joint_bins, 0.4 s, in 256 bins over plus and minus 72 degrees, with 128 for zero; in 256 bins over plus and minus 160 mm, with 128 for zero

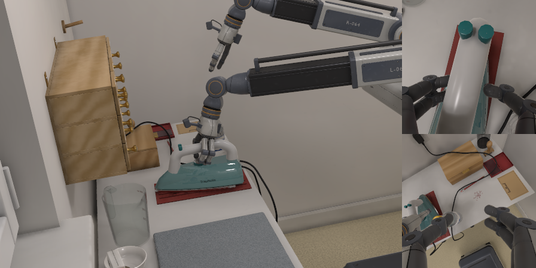R joints 11 108 115 0 -80 106, 665 -288 318, 46 -9 -88, -42 -90 -13, 49, tips 0 -34 145, 12 33 146, -12 33 146. L joints -21 86 276 -15 -68 121, 793 -45 88, 38 12 -92, 13 -99 -7, 41, tips 0 29 129, 12 -29 130, -12 -30 131. Torso joints 659. Camera 988 1544 867, -12 -91 -39, -98 18 -11

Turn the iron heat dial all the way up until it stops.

128 128 128 128 128 128 101 128 128 128 128 128 128 128 128 128 128 128 128 128 128 130 68 128 129 127 128 128 127 128 129 127 128
